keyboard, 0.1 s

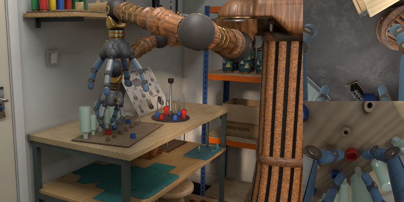R -215 466 1924, -17 97 17, -89 -22 39, 63, tips 0 -42 179, 41 0 179, 0 41 179, -41 0 179. L -127 222 1491, 0 100 0, 27 0 96, 195, tips 0 110 179, 110 0 179, 0 -110 179, -110 0 179. Base. Camera 1357, 0 18 98, 100 0 0

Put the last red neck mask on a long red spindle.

R> d1 f3 x6 thumb 0 5 0 index -5 0 0 middle 0 -5 0 ring 5 0 0
